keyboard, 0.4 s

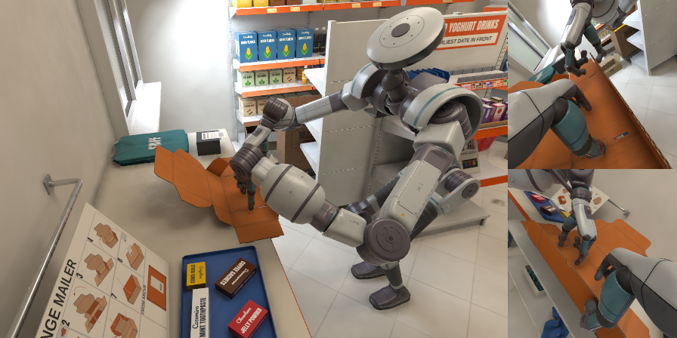R -25 654 1100, -11 99 -11, -75 -15 -65, 31, tips 25 23 134, 24 93 135, 9 55 93. L -48 686 935, 0 100 0, 27 0 -96, 51, tips 21 -9 153, 21 -107 155, 9 -54 93. Base. Camera 1509, -2 52 86, 100 3 0

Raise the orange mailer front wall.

R> a34 f10 s6 e3 x3
